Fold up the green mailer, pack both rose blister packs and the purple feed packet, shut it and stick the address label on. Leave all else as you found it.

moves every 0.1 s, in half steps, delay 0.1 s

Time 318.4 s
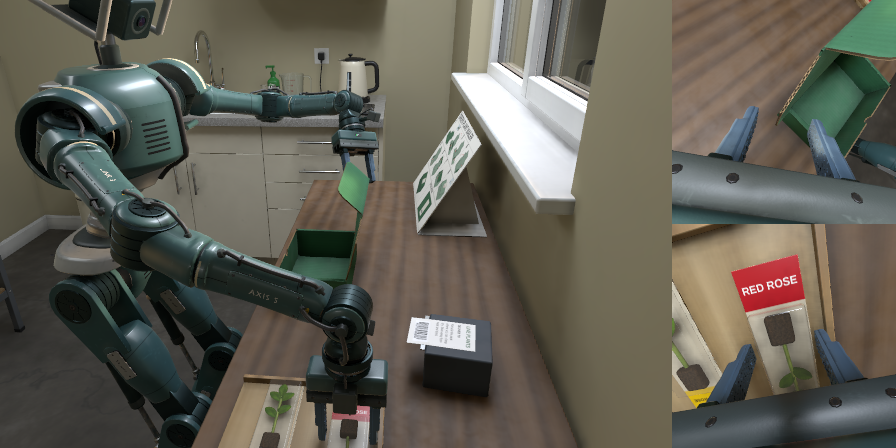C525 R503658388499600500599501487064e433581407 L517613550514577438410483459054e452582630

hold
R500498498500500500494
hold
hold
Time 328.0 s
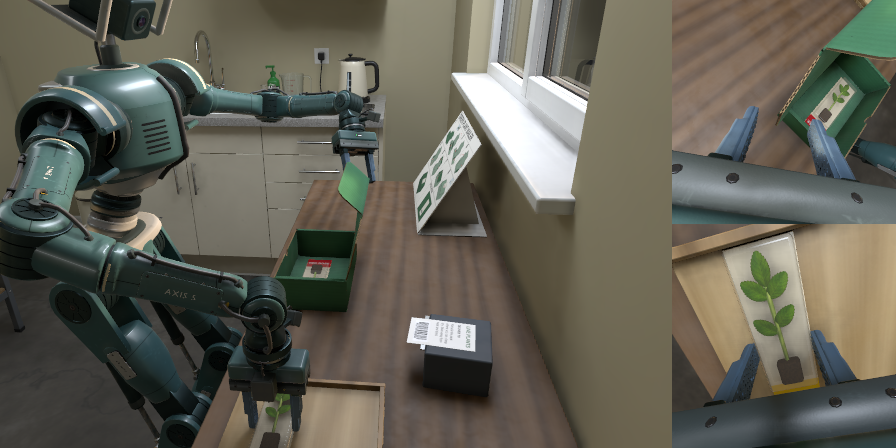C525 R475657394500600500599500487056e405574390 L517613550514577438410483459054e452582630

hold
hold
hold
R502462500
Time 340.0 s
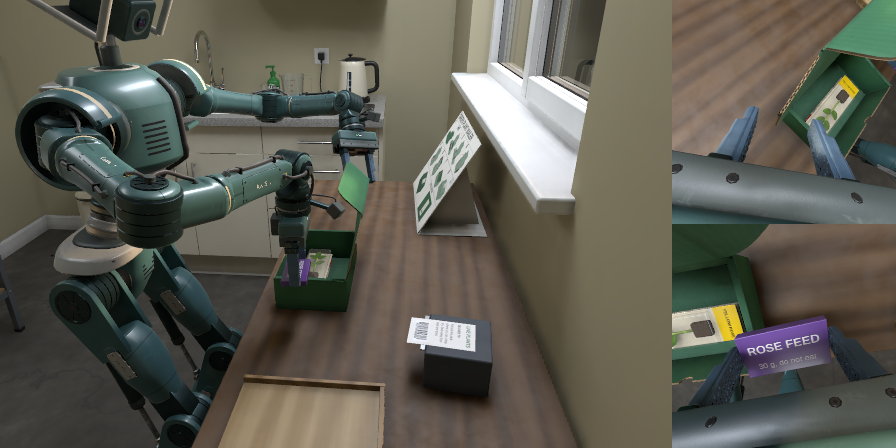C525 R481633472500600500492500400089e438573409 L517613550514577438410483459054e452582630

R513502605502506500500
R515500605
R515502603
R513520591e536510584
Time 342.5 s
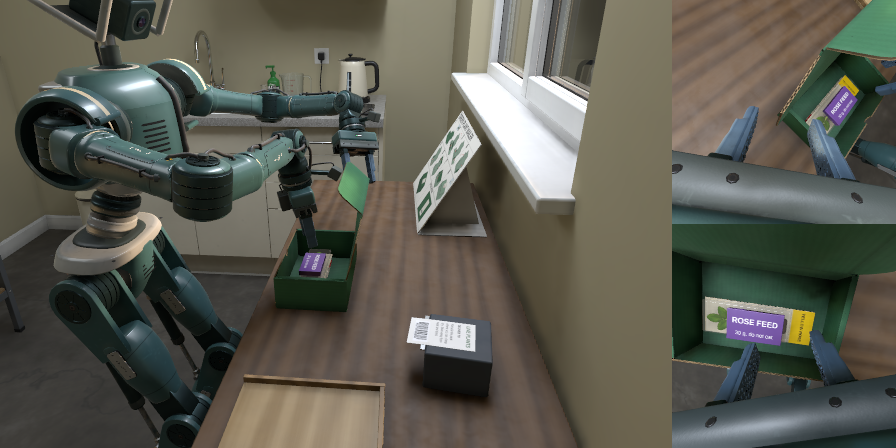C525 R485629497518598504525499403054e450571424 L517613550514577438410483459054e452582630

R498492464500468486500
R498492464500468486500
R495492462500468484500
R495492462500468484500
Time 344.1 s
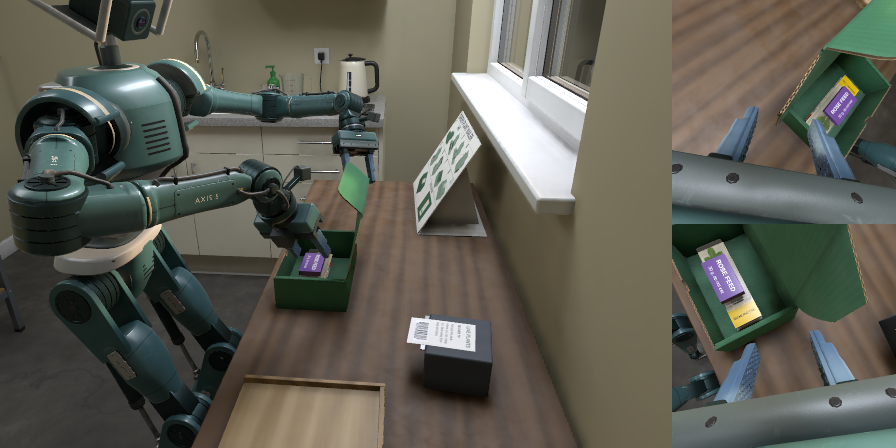C525 R490620464533583545590486458054e413567392 L517613550514577438410483459054e452582630

R560484493527508523500
R558484493525508523500
R554484493523508521500
R534490496514506514500
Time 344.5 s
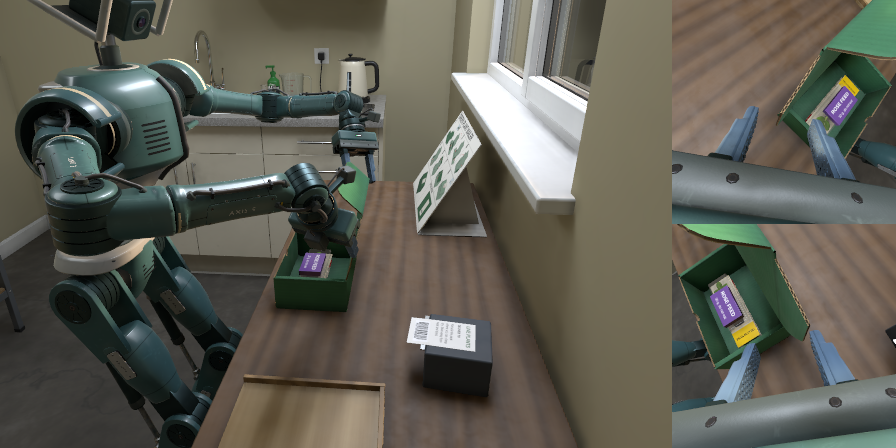C525 R503616462522577560588510455054e422570397 L517613550514577438410483459054e452582630

R510498499505502505500
hold
hold
R506522517500500500490 L504522481498506500490
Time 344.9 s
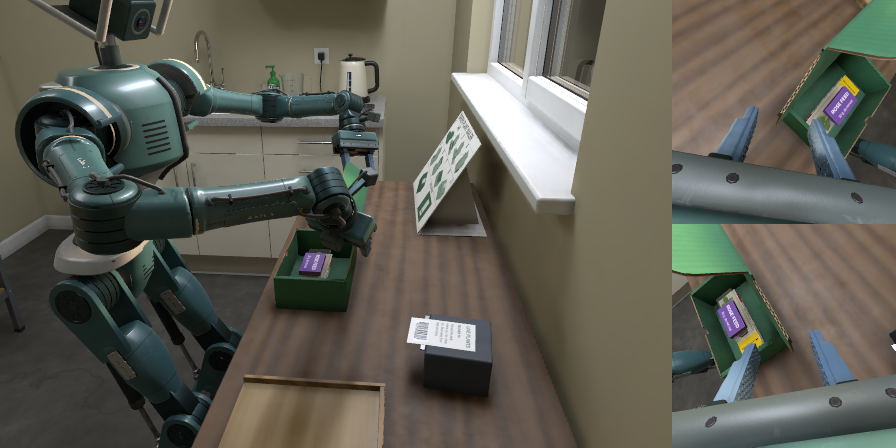C525 R507614462518574565586519454054e426571399 L517613550514577438410483459054e452582630

R512544535498502500500e520510516 L505542461496512500500
R515554542e529514523 L506552453496514502500
R513546539500502500484e525516521 L505546459496512502484
R501528524498506500500 L497526474498504498500
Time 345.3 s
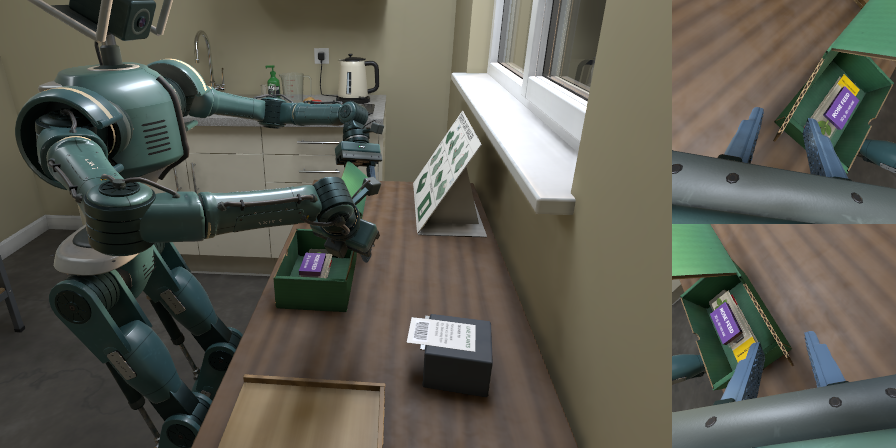C525 R509622468519574564586519453044e430573402 L518621544508576435408481466044e455586625

R489506509498510496477 L489508491499498494478
R480496504497510494500 L484498500501496494500
R479496507497510494490 L484496500501496494481
R481498506497512494493 L483498496499496494500
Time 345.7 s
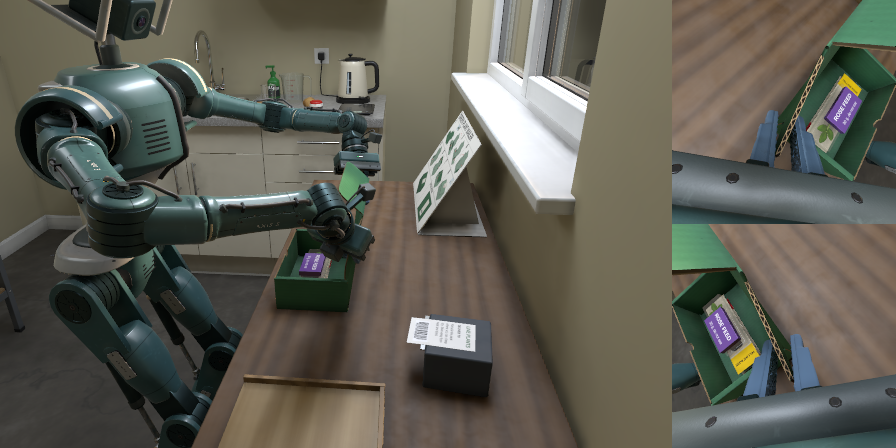C525 R507625471524575562584517448013e429573401 L517624541510575435407483467013e454588625

R481496508497514494495 L486500498499494494500
R489498505498512496500 L488500499500494496500
R495498505498510496500 L492500499502492498500
R495500505497518494500 L494500497502482496500
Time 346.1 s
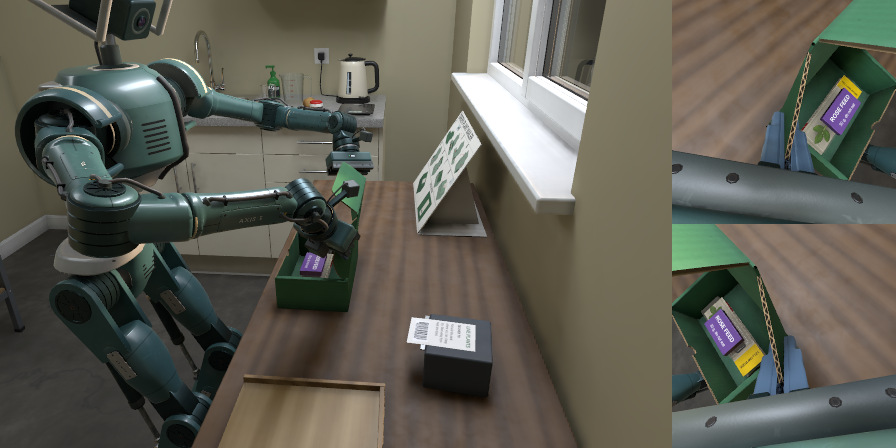C525 R504625473532575558579513440003e424571398 L514624540516574435408488463002e451588628

R489500507495528493500 L489500495503472494500
R487500510495534491500 L485502494503466492500
R487500512497534490500 L485502494501466492500
R488502514497534490500e500502500 L487502494501466490500
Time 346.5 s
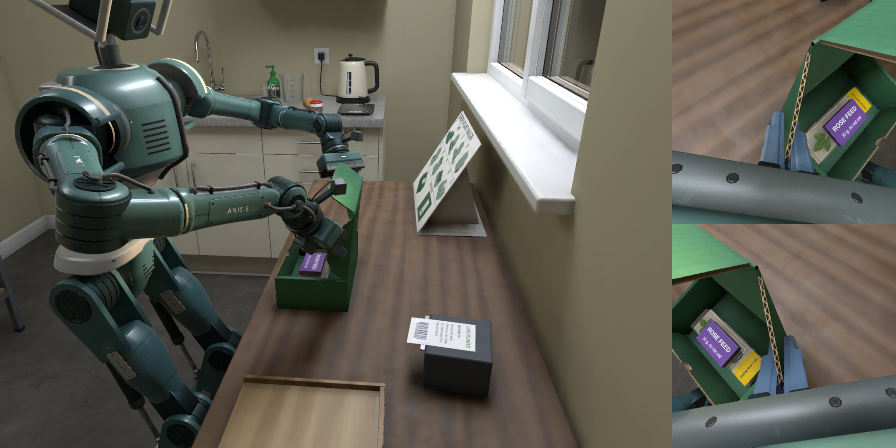C525 R502625474548575546564506424003e422569396 L511624540534574442418494444002e448587632

R487502512497534492500e504510503 L487502492501468492500
R490502513499534492500e509520507 L487500492499466492500
R492502513499532490500e514528512 L487500490499466490500
R492504513499534490500e520530518 L489500489497466490500
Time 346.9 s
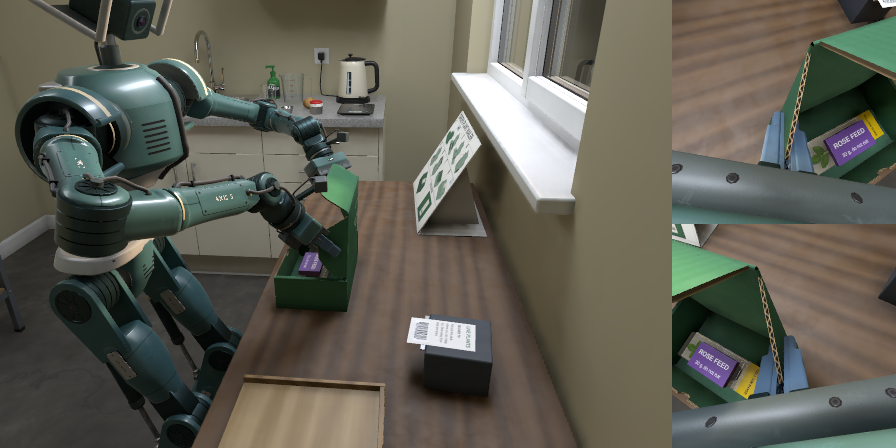C525 R499625475561572532545501411003e422571397 L509624539550572452432499427002e447590632

R492504513499534490500 L490500487497468490500
R492504513501532490500 L490502487495468491500e511530471
R492504515503532490500 L490500487495468491500
R494504515503532492500 L490500487495468491500
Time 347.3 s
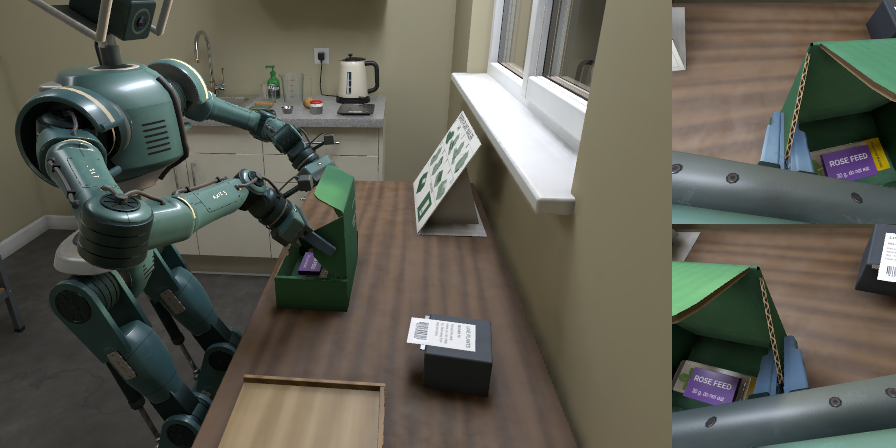C525 R498625477573567514521498402003e427578401 L506625537566567467454502411002e448596627

R494506515503532492500 L490500487493468491500
R494508515503532488500 L490502487493468489500
R492508513502530486500 L488502487492472485500
R487512512502520480500e516534532 L487506490491480477500
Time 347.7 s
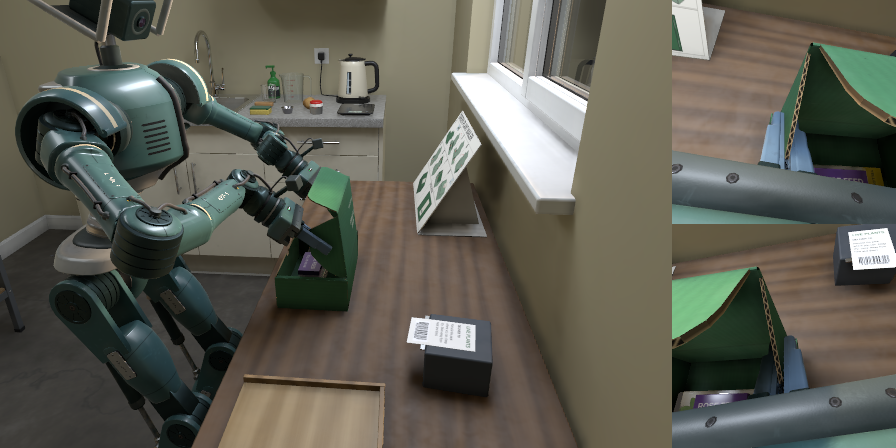C525 R496626480580559492491499400003e435588411 L504626536579560486482501402002e450607615

R483516510499510472500e505532524 L483510492490490471500
R481518508496502468500 L481512494492498467500
R481520506496498466500 L481514496494504465500
R483522506494496465500 L481516496495506462500
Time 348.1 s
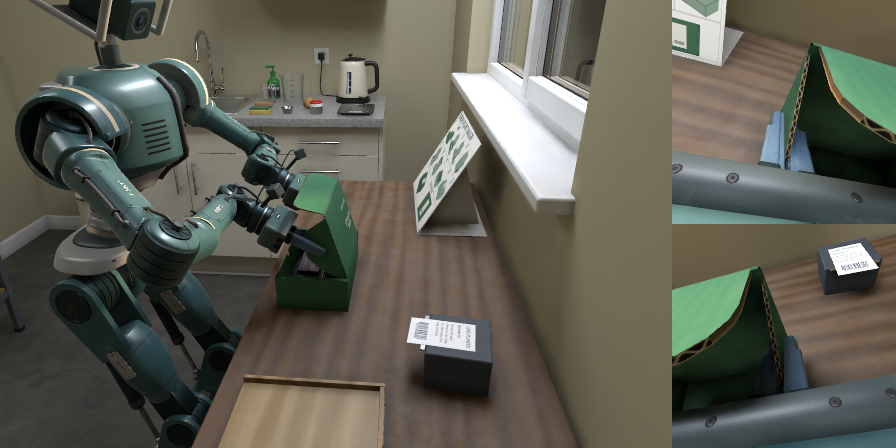C525 R493628481590540485483501401003e434595415 L501628536591541490490499401002e443613616

R483524506494494465500 L483516496496506464500e473516509
R485524506494494466500e494528515 L485516496496504464500e478514505
R487524506492496469500 L485516496496506466500
R491516505496496480500 L489510495497506478500
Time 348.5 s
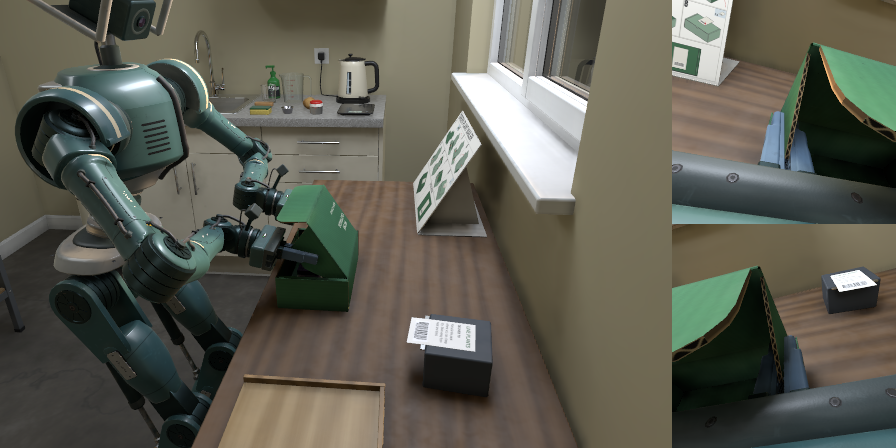C525 R490632481597517486485501401003e433600416 L498632536598518488488500401002e439616617

R495510505
R498506504498498500500
hold
L497498494498504500516
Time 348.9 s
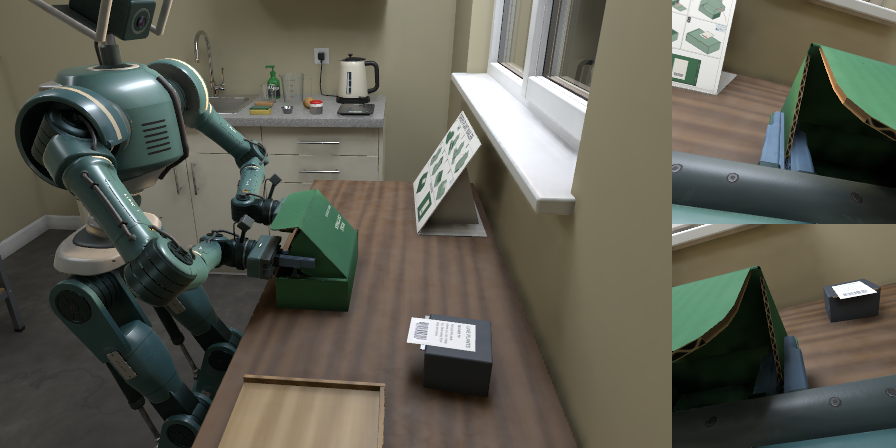C525 R489634481599508486486500401003e432602418 L497633536599509487487501401002e437617617

hold
hold
L502500500
hold
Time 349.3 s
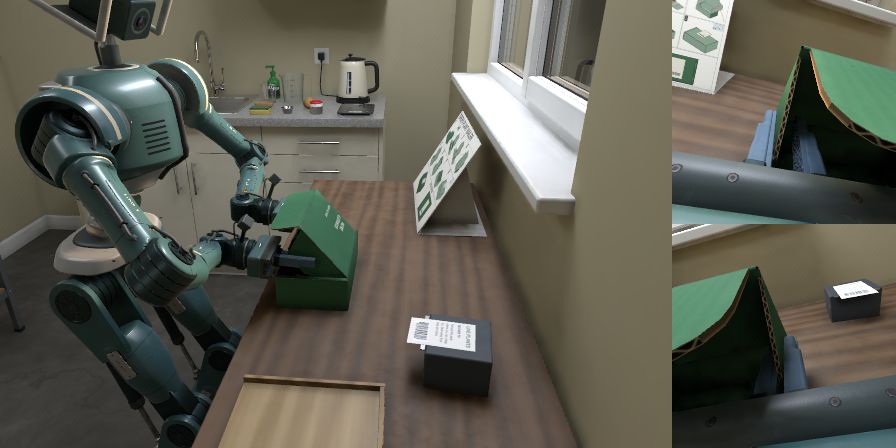C525 R489634481599508487487500401003e432603418 L496633536599509486486500401019e437617617

hold
L494502503500500500506
L459498507
L419494514
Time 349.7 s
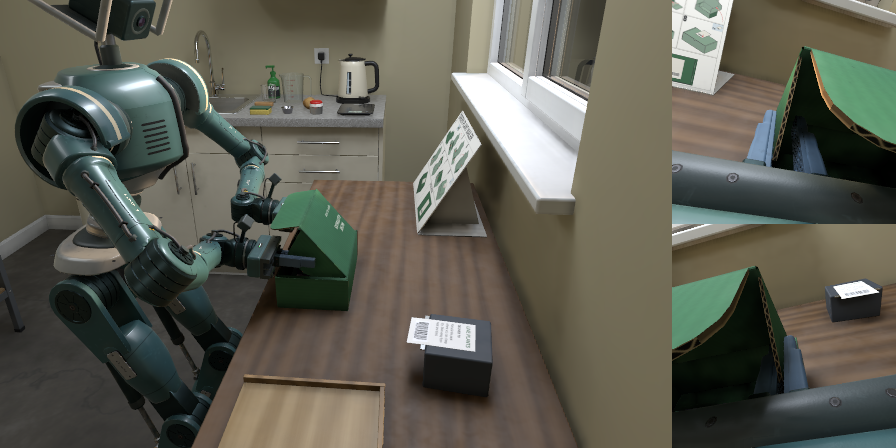C525 R489634481599508487487500401003e432603418 L496633536599508486486500401022e437617618

L415492529500498502500e465500528
L431494545500498504500e471484542
L468500570501500510500e474456566
L503506588506500515500e478430581
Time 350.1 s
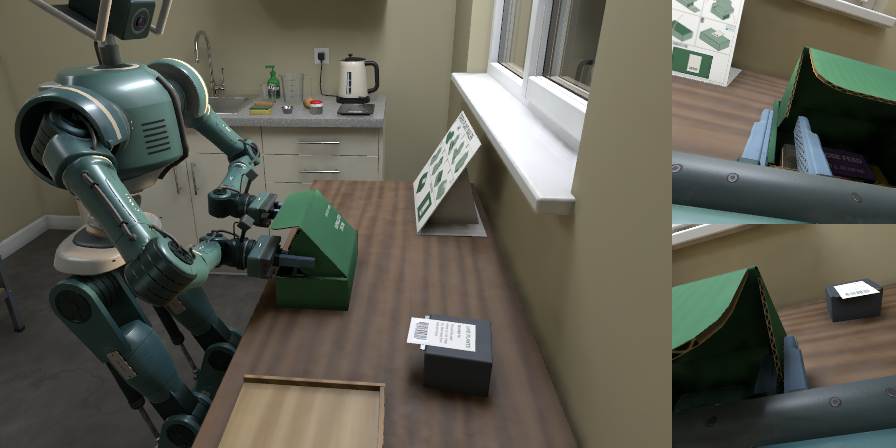C525 R489634482599508487487500401003e432602418 L480632542598510486486500401024e430616624

L531508571514504518500e494426565
L545508539523508521500e513440537
L555508518527508523500e524456517
L553506506529510523500
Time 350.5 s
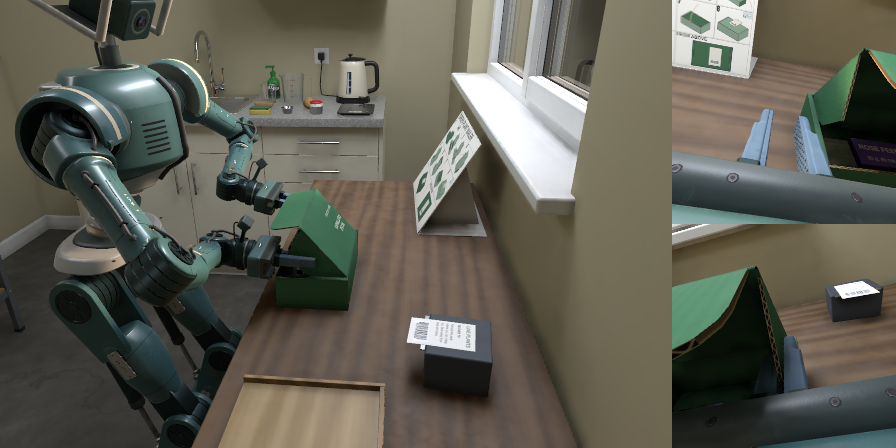C525 R489634482599508487487500401003e432603418 L486633557595527485482510402024e430600638

L551504504529510521500
L547502502529510521500
L538498501529512523500
L528494501527514523540
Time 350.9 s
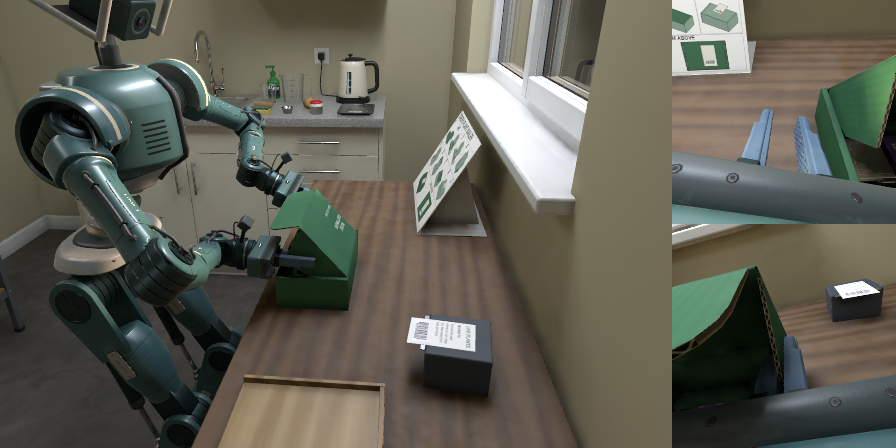C525 R489634482599508487487500401003e432603418 L496634557588545486472527408024e436594637

L520490500525516523540
L516488498525518521540
L510484499525518521540
L504482500525518521500
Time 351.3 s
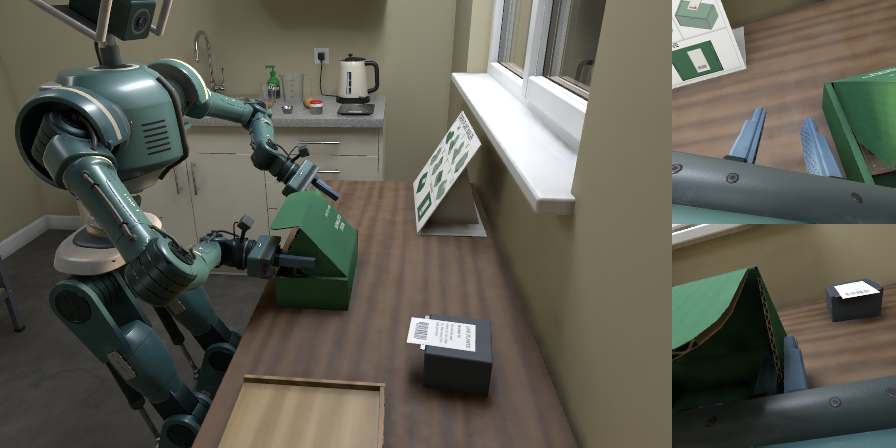C525 R489634482599508487487500401003e432603418 L501631557578561486455538419048e441588637

L500480498523518521500
L498478496523520521500e527466491
L495476495523522521500
L491476493523522521500
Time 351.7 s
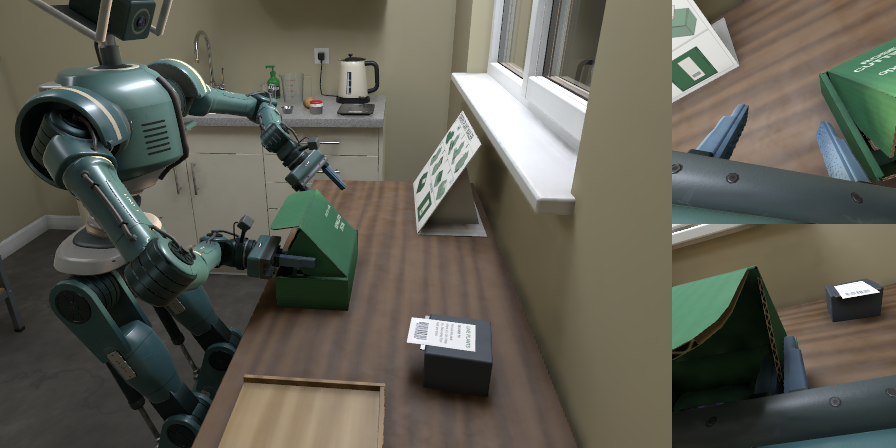C525 R489634482599508487487500401003e432603418 L501627556567573487441542431074e445583636

L489472491521520522500
L488470487521522522500
L486468484519524522500
L484466482519524522500
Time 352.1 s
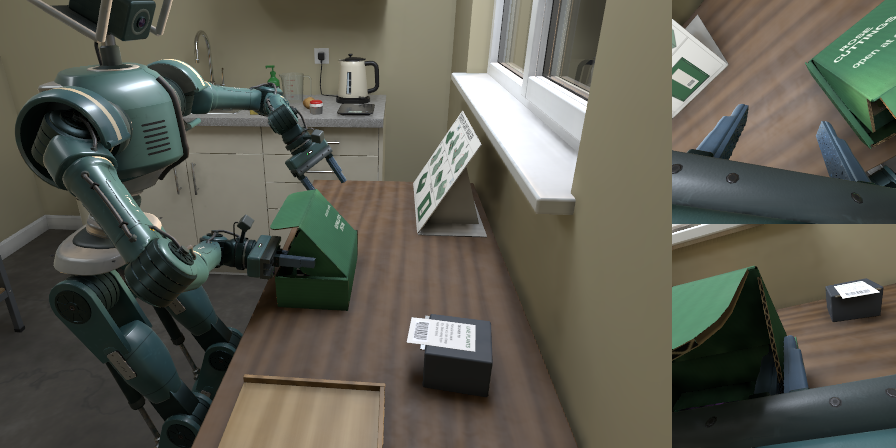C525 R489634482599508487487500401003e432603418 L498620554550586490422540452074e453576631

L481464478517524522500
L477462475515524522500
L474458469515526522500
L473460463513526523484
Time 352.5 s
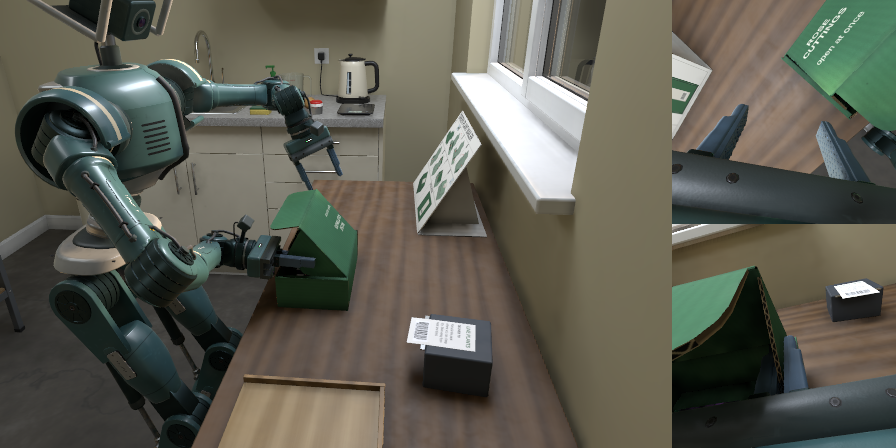C525 R489634482599508487487500401003e432603418 L494613549536593492410532470074e458572626

L474468455513526521500
L475476445513528521500
L477492428510528519500e541484424
L479506414508526517500
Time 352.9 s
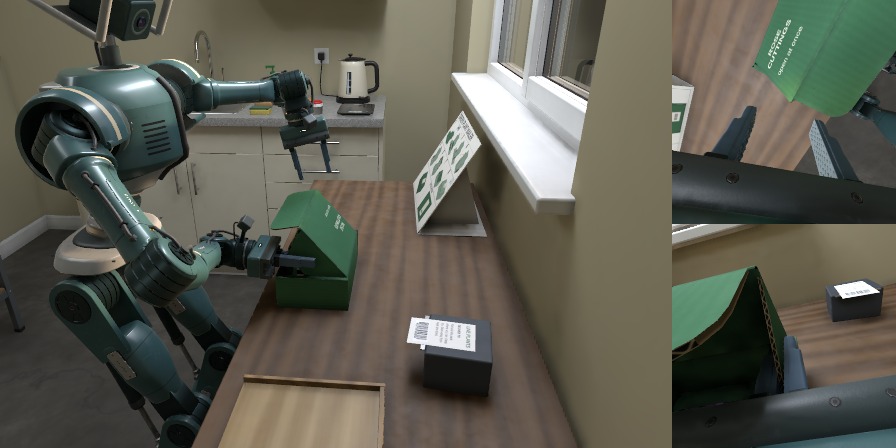C525 R489634482599508487487500401003e432603418 L488605539519598496402519492058e467567614

L482516403506526515500
L485522407504522514500
L491516441501514508500
hold
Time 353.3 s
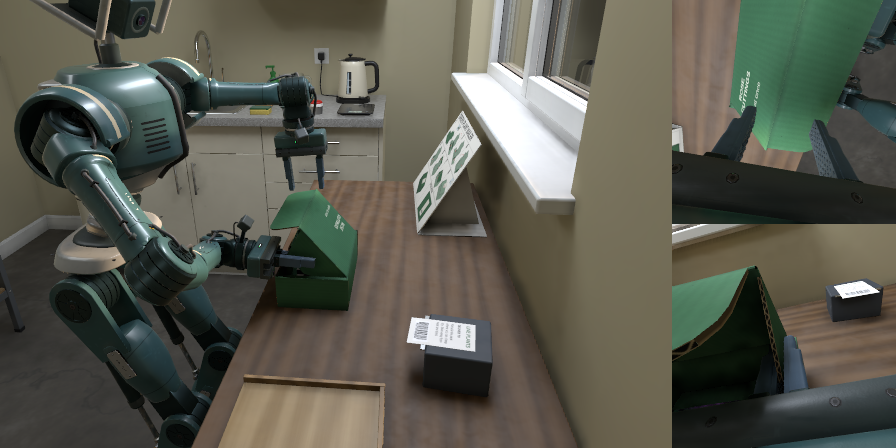C525 R489634482599508487487500401003e432602418 L484608520507600499401507512058e474567594

R500502500 L500502500
hold
R500502500500500502515 L502502500500500500505
L502512496500498500500
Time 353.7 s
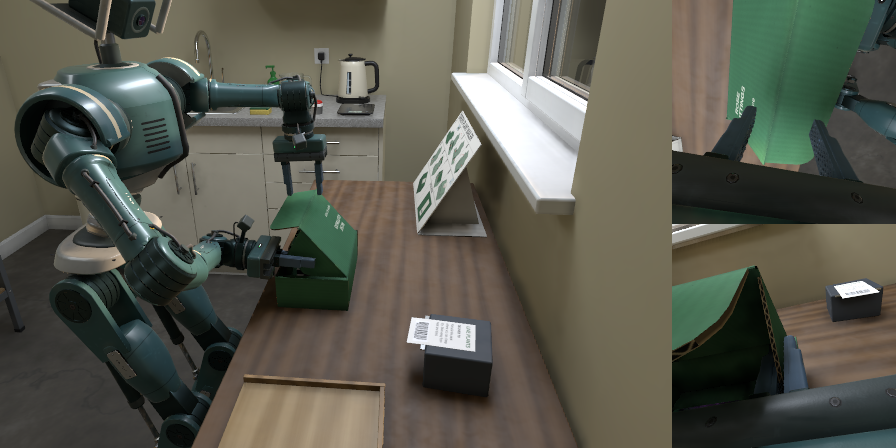C525 R489634482599508487487500401003e432602418 L483609517505600499401506514058e474568591

L503524494
L503530492
R494500499500502500506 L505532493
R458496505 L505522495502498502500
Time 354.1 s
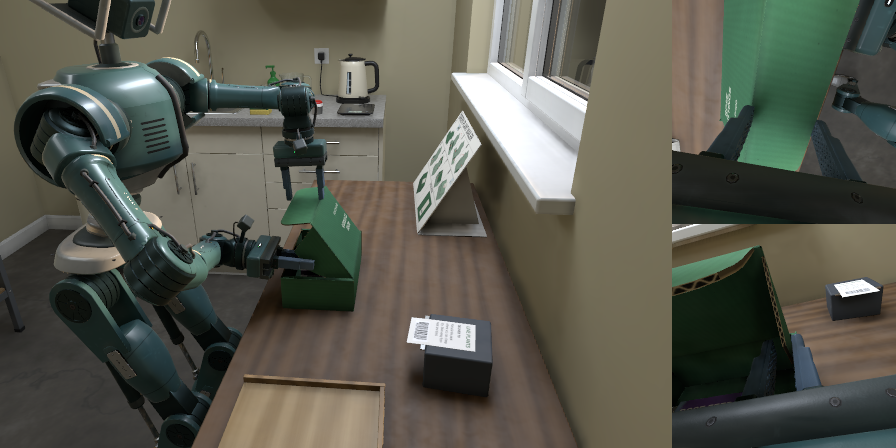C525 R489634482599509487487500401018e432602418 L483612516506600499401506513063e474569590

R420492508e465538494
R411494497500500502500e441544481 L500506500
R423496477500500504500e425532465
R451500444499500508500e422494439
